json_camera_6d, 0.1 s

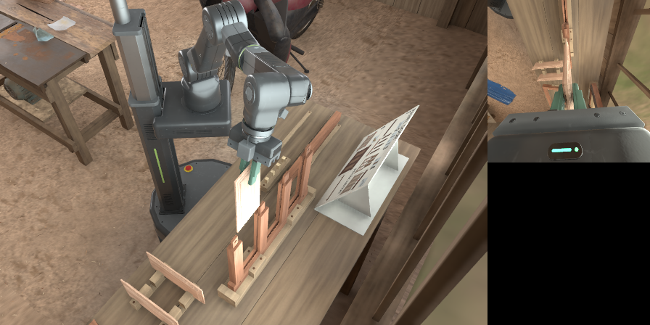R 10 34 988, -14 78 61, 82 44 -37, 14. Base. Camera 2072, -1 -63 -77
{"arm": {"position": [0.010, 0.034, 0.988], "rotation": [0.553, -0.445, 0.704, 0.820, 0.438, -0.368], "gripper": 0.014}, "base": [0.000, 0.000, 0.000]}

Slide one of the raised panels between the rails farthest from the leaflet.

{"arm": {"position": [0.010, 0.046, 1.001], "rotation": [0.553, -0.445, 0.704, 0.820, 0.438, -0.367], "gripper": 0.000}, "base": [0.000, 0.000, 0.000]}
